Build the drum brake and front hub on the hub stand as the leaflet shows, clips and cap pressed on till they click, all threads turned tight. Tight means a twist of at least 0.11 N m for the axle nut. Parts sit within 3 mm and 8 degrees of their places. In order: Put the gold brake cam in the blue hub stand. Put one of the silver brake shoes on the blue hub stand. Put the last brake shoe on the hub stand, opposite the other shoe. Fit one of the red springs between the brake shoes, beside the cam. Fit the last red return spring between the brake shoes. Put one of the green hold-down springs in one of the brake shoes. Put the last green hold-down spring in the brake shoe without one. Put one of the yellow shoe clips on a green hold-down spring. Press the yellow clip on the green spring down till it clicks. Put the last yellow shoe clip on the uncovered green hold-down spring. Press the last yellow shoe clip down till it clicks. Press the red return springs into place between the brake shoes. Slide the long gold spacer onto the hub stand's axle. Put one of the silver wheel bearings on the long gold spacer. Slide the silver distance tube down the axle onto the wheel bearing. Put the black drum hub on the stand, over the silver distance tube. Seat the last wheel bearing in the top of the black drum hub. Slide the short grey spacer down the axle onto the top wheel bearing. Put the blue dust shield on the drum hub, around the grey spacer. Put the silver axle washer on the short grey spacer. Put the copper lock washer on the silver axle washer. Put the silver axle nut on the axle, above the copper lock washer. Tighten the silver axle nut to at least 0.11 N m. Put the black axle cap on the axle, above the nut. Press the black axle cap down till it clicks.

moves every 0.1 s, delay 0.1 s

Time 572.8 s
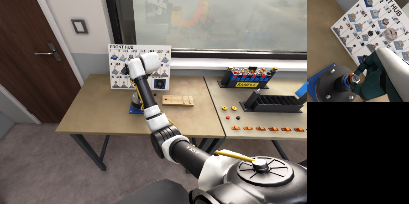C547 R482620396499600499471501596006t514532624i515562625m507544564r490542558l478541553e509611307 E473546

R498498499500555498500
R498498499500556498500
R498498499500556499500t504508498r500501499
R499498499500551499500
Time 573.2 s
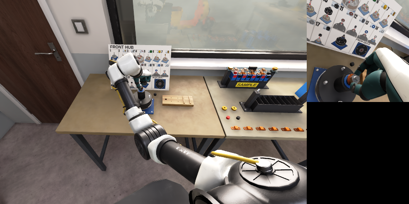C547 R482620396499600500550501587006t514532624i515561625m507544564r490542558l478541553e497604306 E473546

R499497499500544499500
R499497499499538499500
R499497499499530499500
R500497499499516500500
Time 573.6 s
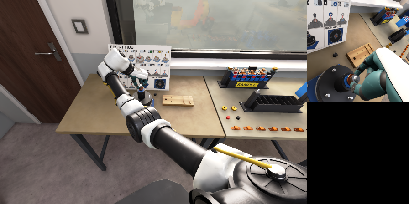C547 R482620396500600501592500538006t514532624i515562625m507544564r490542557l478541552e491589314 E473546

R500497499499505500500
hold
hold
hold
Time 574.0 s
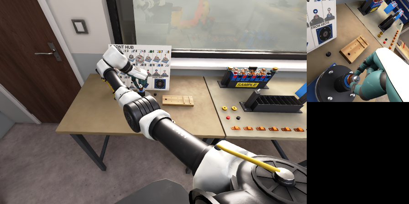C547 R482620396500600500597500524006t515532624i515562625m507544564r490542557l478541552e491582317 E473546

Rt502504499i501497499
Rt500501500i500499500
Rt500498500i500502500
Rt500496500i499504500
Ri500504500
Rm500500501r500500501
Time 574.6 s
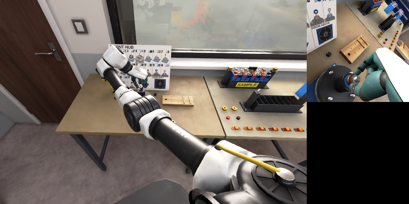C547 R482620396500600500597500524011t514529624i515565625m507544564r490542557l478541552e491582317 E473546

Rt500498500i500501500m500500502r500500502l500500502
Rm499500506r500497504l500500503
R499499498500493500500t501499500m499499506r500497504l500499503
R499499498500480500500m500500504r500498504l500500503
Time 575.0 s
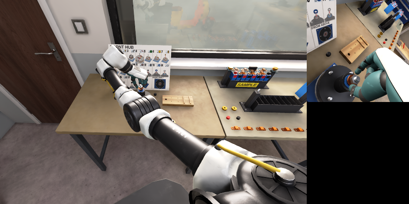C547 R482620396500600499597500525014t514527624i515567625m506544568r490540560l478541555e491582317 E473546

R500499497500469500500m500500502l500500502
R500498497501462500500m500500502r500500502
R500498498501454500500m500500502r500500502l500500501
R500499499500447500500m500500502
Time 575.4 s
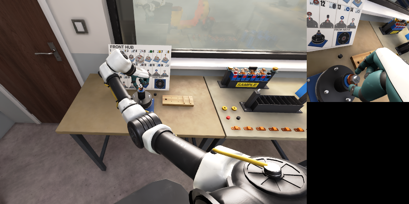C547 R482620396500600500568501573014t515526624i515567625m506543572r490539564l478541557e494600308 E473546

R500499499500445500500m500500502
R500498499501444500500r500501501l501499501
R500498499501444500500r500501501
R500498499500444500500
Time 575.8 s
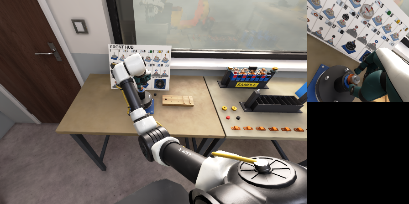C547 R482620396500600500504500600014t515526624i515567625m506543574r490540565l478540558e501608305 E473546

R499498498500444500500l500499501
R499498498500444501500
R499498498499444501500
R500498499499444501500
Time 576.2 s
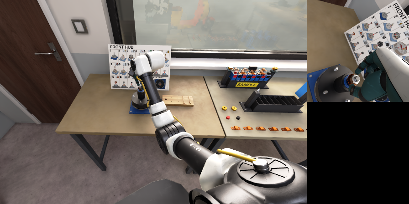C547 R482620396501600500424501564014t515526624i515567625m506543574r490540566l478539559e519608314 E473546

R500498499499444501500l501500500
R500497498499448501500
R500497498499458501500
R500497498500465500500
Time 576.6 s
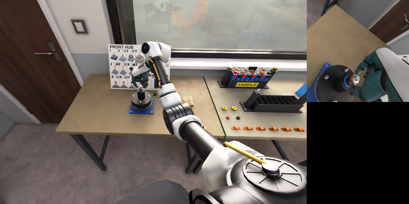C547 R482620395500600500400500503014t515526624i515567625m506543574r490540566l479539559e522597323 E473546

R500498498500469500500
R499497498500478500500
R500497498500490500500t500502500i500498500
R500498498500498500500t500504500i500495500
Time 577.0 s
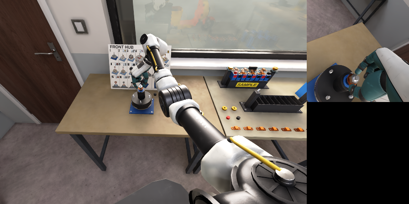C547 R482620396500600500406500466014t515526624i515567625m506543574r490540566l479539559e518582330 E473546

Rt500504500
Rt499504500i500495500
Rt500504500i501495500
Ri500499500
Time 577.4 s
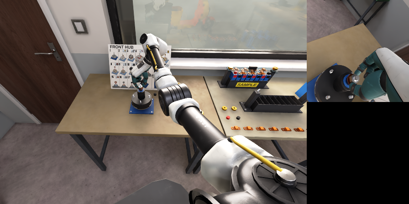C547 R482620396500600500406500466007t515531624i515563626m506543574r490540566l479539559e517581330 E473546

Rt500502499i500496498
Rt501506498i501492497m500500497r500500497l500500498
hold
R500498498500509500500m500500497r500500497l501500497
R500498498500521500500m500500497r500500497
R501498497500529500500t500506498m500500497r500500497l501501498
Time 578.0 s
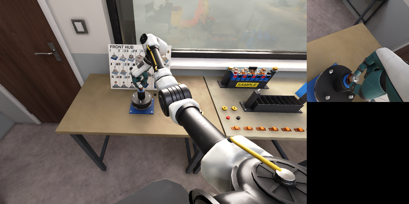C547 R482620396500600500405500470006t515531624i516561625m507543571r490540563l479539557e518583329 E473546

R500498497500533500500m500500497r500500497l500500498
R500498498500542500500
R499498498500551500500t502506499m500500497r500501498l500501498
R499498498500555500500
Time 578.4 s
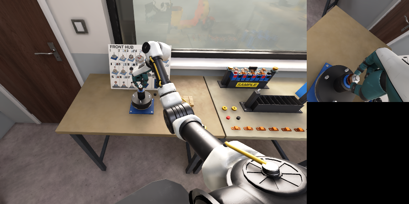C547 R482620395500600500402500519006t514532624i516561625m507544568r490540560l479539554e522599321 E473546

R499498498500555500500
R499498498500555499500m500501498r500501499l500501499
R499498499500556499500
R499498499500556499500
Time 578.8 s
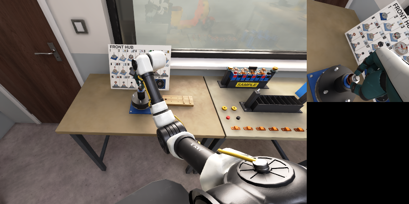C547 R482620395499600499445500584006t514532624i516562625m507544565r490541559l479541553e515610310 E473546

R498498498500556499500
R498498498500556498500
R498498499500556498500
R498498499500556499500t503506498r499501499
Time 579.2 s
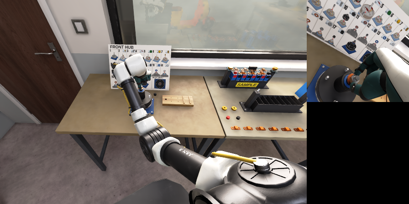C547 R482620396499600500524501597006t514531624i516561625m507545564r490542558l478541552e500608305 E473546

R498498499500554499500
R499498499499547499500
R498498499499540499500
R499497499499534499500
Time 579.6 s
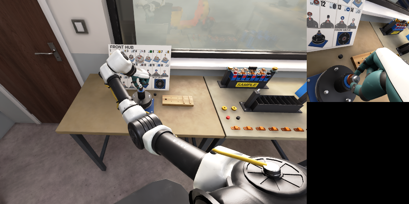C547 R482620396499600500584500554007t514531624i516561625m507545564r490542557l478541552e493594311 E473546

R499497499499522500500
hold
hold
Rt504507499
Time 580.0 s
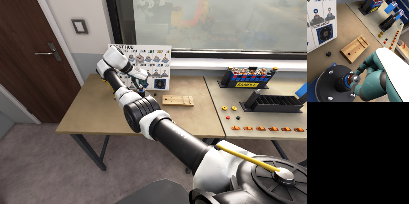C547 R482620396500600500597500524007t514531624i515561625m507545564r490542557l478541552e491583317 E473546

Rt503505499i500495499
Rt501502500i500498500
Rt500499500i500501500
Rt500497500i500503500
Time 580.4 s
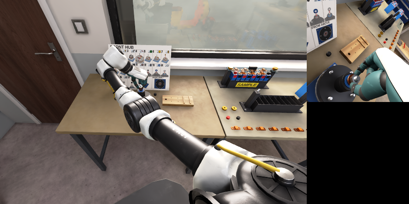C547 R482620396500600500597500524008t514531624i515562626m507545564r490542557l478541552e491583317 E473546

Rt500496500
hold
Rt500499500i500502500m500500502r500499502l500499502
Ri500502500m500501504r501498504l500500503
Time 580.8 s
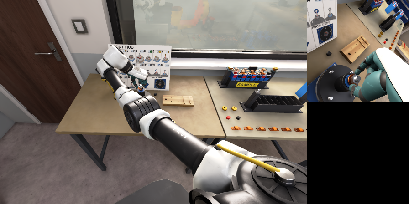C547 R482620396499600500597501525013t514527624i515565626m507545564r490542557l478541552e491582317 E473546

Rt501499500m500500505r501497504l500498505
Rr500498504l500499503
R500498498500498499500m500498505r500500502l500500502
R500498498500485500500r500500502l501500502
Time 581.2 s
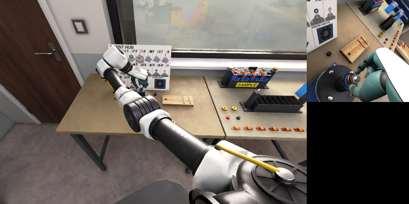C547 R482620396500600499597500526014t515526624i515567626m507544570r490539563l478540557e491583317 E473546

R499499498500471500500m499499504r500500502
R500499497501463500500r500500502
R500498498501456500500m500501502l500499501
R500498498500451500500m500501501r500501501
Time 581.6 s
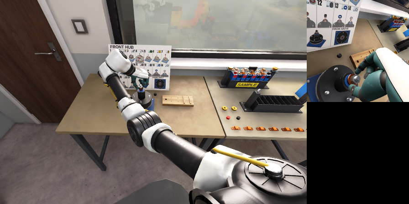C547 R482620396500600500578501563013t515526624i515567626m506543574r490539565l479540559e493595311 E473546

R500498499500449500500
R500498499501448500500
R500499499501448500500
R500499499500448500500
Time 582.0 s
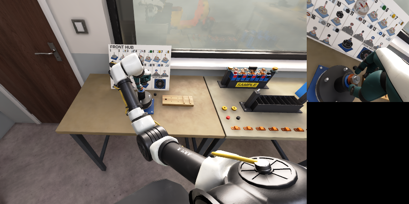C547 R482620396500600500515500599014t515526624i515567626m506544574r490540566l478539560e500607305 E473546

R500498499500449500500
R499498498500448500500
R499498498500448501500
R500497498500454501500
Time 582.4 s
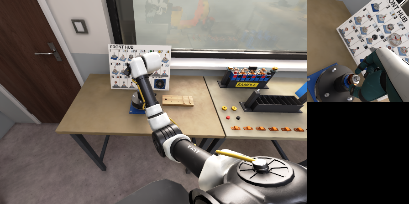C547 R482620396501600500443500582014t515526624i515567626m506544574r490540566l478539560e512611309 E473546

R500498498499473501500
Rt500504500i500494500
R499498498
Ri500494500
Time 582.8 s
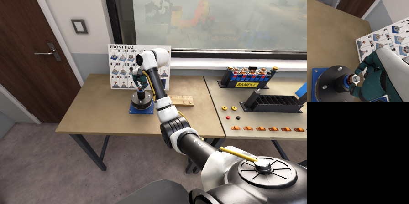C547 R482620395500600500419500559011t515528624i515564626m506544574r490540566l478539560e520607315 E473546

Rt500503501i501494500
Rt500504500i500498499
Rt500502499i500495498
Rt500506498i501491497m500500497r500500498l501501498
Rr500500497
R500498499500506500500m500500497l501500497
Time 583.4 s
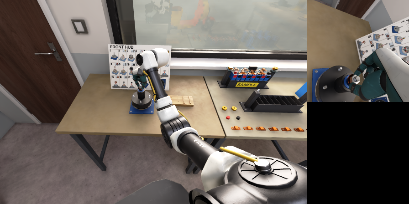C547 R482620395500600499420500560007t515530624i515561626m506544574r490540565l479539559e520607315 E473546

R500498499500525499500t500506498m500500497r500500497l500500498
R500499498500542499500m500500497r500500497l500500498
R500498498501550500500m500500497r500500497l500500498
R500498498501551499500
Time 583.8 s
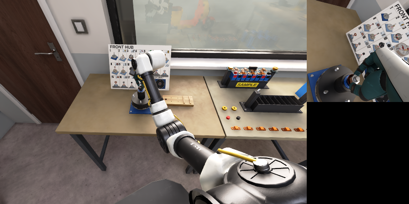C547 R482620396500600499443501582007t515530624i516560626m506544570r490540561l479540556e515610310 E473546

R500499498500552499500t501506499m500500497r500501498l500501498
R500498498500552499500
R500498498500551499500
R499498498500552499500m500500498r499501499l500501499
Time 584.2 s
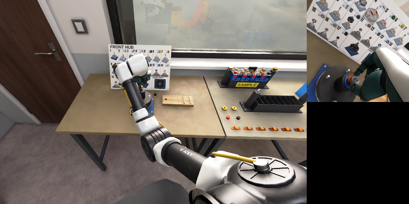C547 R482620396499600500514500599007t515531624i516560626m506544567r491541559l479540554e502609304 E473546

R499499498500552499500
R499498498500550499500
R499498498500544499500
R499498498500538500500
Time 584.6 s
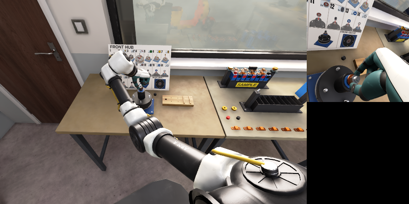C547 R482620396500600500578500563007t515531624i516560626m506544565r490542558l478541553e493597309 E473546

R499498498500531500500
R499498498500517500500
hold
hold
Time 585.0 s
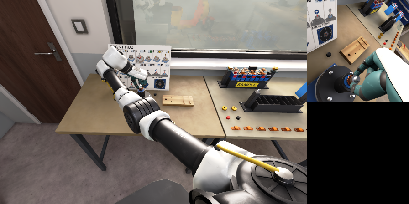C547 R482620395501600500597499525007t514531624i516560626m506544565r490542558l478541553e490583316 E473546

R499498498500500501500t502505499i501493498r500501499
Rt501502499i500497499
Rt500499500i500501500r500499500
Rt500497500i500503500r500499501
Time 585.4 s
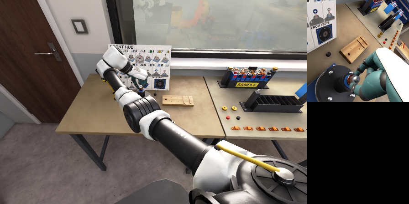C547 R482620395500600500597500524007t515531624i516561626m506544565r490542557l478541553e491583316 E473546

Rt500495500i500504500
Ri499506499m500499503r500500502l500500502
Rt500498500m500498504r500500504l500500503
Ri499502500m500500507l500498504
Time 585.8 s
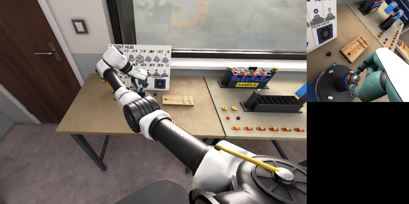C547 R482620395500600500597500525014t515526624i515566626m506544565r490541559l478541553e491583317 E473546

R500498499500499500500m500500505r500500504l500499503
R500498499500488500500i500499500m500501504r500500502
R500498499500474500500r500500502l501500502
R500499497500465500500m500500502r500500502
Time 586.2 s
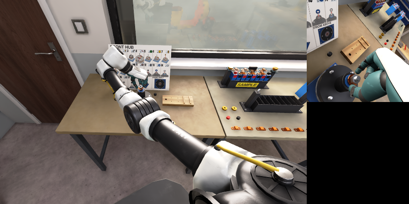C547 R482620396500600500595500531015t515526624i515568626m507543572r490541563l478540557e491585316 E473546

R500498498500457500500
R500498498500450500500r500499501l500499501
R500498499501446500500r500499501
R500498499501445500500
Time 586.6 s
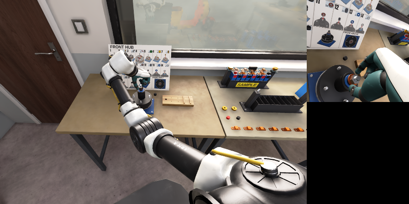C547 R482620396499600499560501580015t515526624i515568625m507543574r490541565l479540559e495602307 E473546

R500498498501445500500
R500498498500445500500
R499498499500444500500
R499498499500444500500
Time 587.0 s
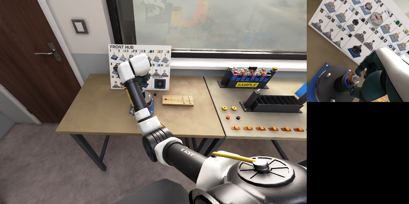C547 R482620396500600500485500599015t515526624i515568625m507543574r490540566l478539559e506610306 E473546

R500498499500444501500
R500498498499445501500
R500498498499445501500
R499497499499445501500
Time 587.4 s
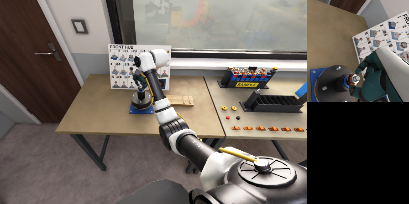C547 R482620395501600500413501549015t515526624i515568625m507543574r490540566l478539559e521604318 E473546

R500497499499452501500
R500497498499461501500
R500498498500466501500
R500497498500473500500
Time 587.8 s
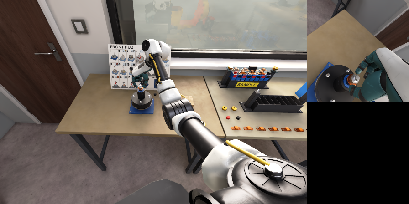C547 R482620396500600500401500486015t515526624i515568625m507543574r490540566l478539559e519588328 E473546

R499497497500486500500
R500498498500496500500t500504500i500495500
hold
Rt500504500i500495500
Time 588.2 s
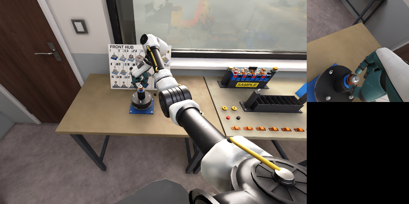C547 R482620395500600499405500468012t515528624i515566625m507543574r490540566l478539559e518582330 E473546

Rt501504500i501495500
Ri501495500
Rt500503500i500500499
Rt500502499i500496498
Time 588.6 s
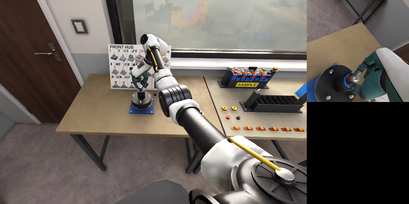C547 R482620396500600499405500468007t515531624i516562626m507543574r490540566l478539559e518582330 E473546

Rt500506498i501492497m500500497r500500497l501501498
R500498498500506500500
R500498498500518500500m500500497r500500497l501500497
R500498498501529500500i501493499m500500497r500500497l500500498
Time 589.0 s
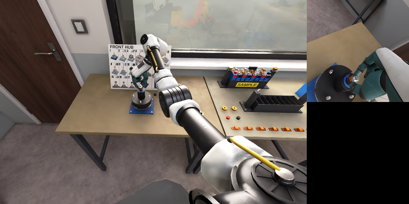C547 R482620396500600499404500471006t515531624i515561625m507543572r490540564l479540558e518583329 E473546

R500498498500535500500t501506499m500500497l500500498
R500498498500542500500m500500497r500500497l500500498
R499498498500549499500
R499498498500552500500m500500497r500501498l500501498
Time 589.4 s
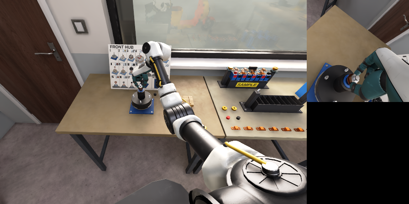C547 R482620396500600500402500520006t514532624i516562626m507543568r490540561l479540555e522600322 E473546

R499499498500553500500
R499499498500553500500
R499498498500553499500t502506498m500501498r500501499l500501499
R499498498500553499500
